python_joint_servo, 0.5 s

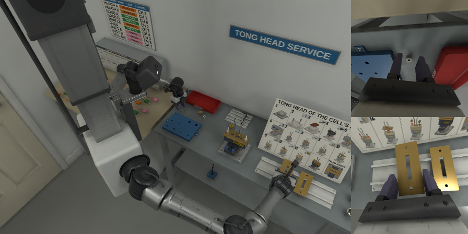R joints 68 60 -83 78 -81 27 -22, 666 -408 64, 67 37 -64, 48 -88 0, 58. L joints 69 59 -84 107 -101 78 -31, 488 305 39, 2 -9 -100, 98 20 0, 34. Torso joints 329. Base. Camera -13 -735 1215, 27 62 -74, 87 -48 -8
right.servo_j([1.189, 1.040, -1.453, 1.355, -1.413, 0.476, -0.389])
right.gripper.move(0.058)
left.servo_j([1.209, 1.028, -1.459, 1.861, -1.760, 1.355, -0.544])
left.gripper.move(0.034)
torso.move(0.329)
base.move(0.000, 0.000, 0.000)

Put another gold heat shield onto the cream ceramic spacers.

right.servo_j([1.256, 1.040, -1.332, 1.368, -1.214, 0.752, -0.685])
right.gripper.move(0.048)
left.servo_j([1.209, 1.026, -1.459, 1.858, -1.760, 1.355, -0.543])
